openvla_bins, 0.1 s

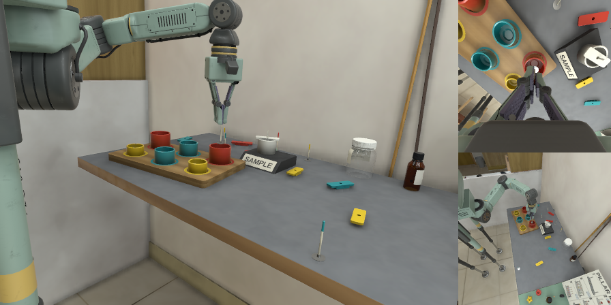R -21 -92 819, -5 96 28, 96 -3 28, 1. Base. Camera 273, 6 -96 -27

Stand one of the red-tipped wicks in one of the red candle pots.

128 136 130 128 128 128 0 128 128 128
